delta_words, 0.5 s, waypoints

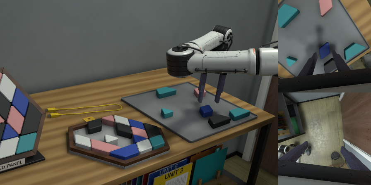R 968 466 1801, 0 100 0, 93 0 38, 128. L 342 623 1455, 0 100 -1, 99 0 17, 58. Base. Camera 692, 4 39 92, 99 -11 0

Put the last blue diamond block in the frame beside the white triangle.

R down 1 near 1 L down 30 tipaway 0 B500500500
